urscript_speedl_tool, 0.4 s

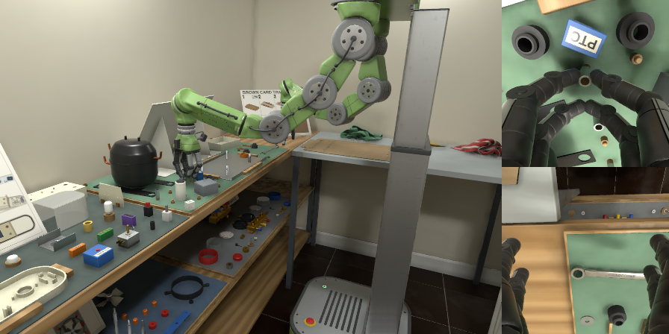R 179 366 1676, 0 100 0, -42 0 -91, 126, tips 18 -74 147, 18 74 147, -18 74 147, -18 -74 147. L -212 385 1144, 0 100 0, 77 0 -64, 7, tips 18 11 146, 18 -12 146, -18 -6 146, -18 6 146. Base. Camera 1248, 1 29 96, 100 -2 0

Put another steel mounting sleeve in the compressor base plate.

speedl(in_tool([0.000, 0.000, 0.000, 0.00, 0.00, 0.00]), a=5) # right
rq_move(0) # right
set_thumb([0.000, 0.000, 0.000]) # right
set_index([0.000, 0.000, 0.000]) # right
set_middle([0.000, 0.000, 0.000]) # right
set_ring([0.000, 0.000, 0.000]) # right
speedl(in_tool([0.056, -0.034, -0.089, 0.00, 0.02, -0.08]), a=5) # left
rq_move(255) # left
set_thumb([0.000, 0.000, 0.000]) # left
set_index([0.000, 0.000, 0.000]) # left
set_middle([0.000, 0.000, 0.000]) # left
set_ring([0.000, 0.000, 0.000]) # left
set_base([0.000, 0.000, 0.000])
